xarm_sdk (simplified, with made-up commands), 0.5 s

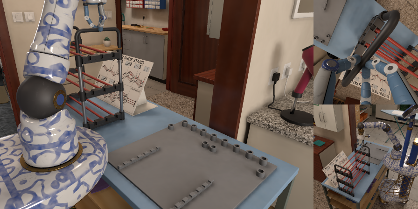R 418 336 1257, 1 -2 -100, -5 100 -2, 9, tips 0 -19 147, 2 6 145, -9 6 143. Base. Camera -113 -599 1366, 63 67 -40, 73 -68 2
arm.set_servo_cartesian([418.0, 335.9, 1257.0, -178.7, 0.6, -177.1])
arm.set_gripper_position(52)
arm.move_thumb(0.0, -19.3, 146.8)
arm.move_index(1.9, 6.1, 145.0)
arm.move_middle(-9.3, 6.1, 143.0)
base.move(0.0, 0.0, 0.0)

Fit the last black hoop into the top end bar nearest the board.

arm.set_servo_cartesian([416.6, 335.3, 1246.0, -178.5, 0.6, -176.7])
arm.set_gripper_position(0)
arm.move_thumb(0.0, -5.4, 140.5)
arm.move_index(-8.4, -6.0, 136.3)
arm.move_middle(-1.3, 0.9, 137.9)
base.move(0.0, -0.1, 0.0)
